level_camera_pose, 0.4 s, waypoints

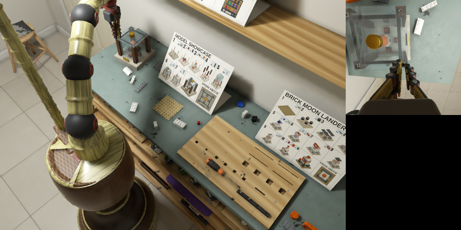R -351 1111 1406, -1 100 0, -58 -1 -82, 8. Base. Camera 1298, -1 81 59, 100 1 0
R412778602499600500442499418008 B500500500

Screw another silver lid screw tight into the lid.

R413778602500600500402500482023
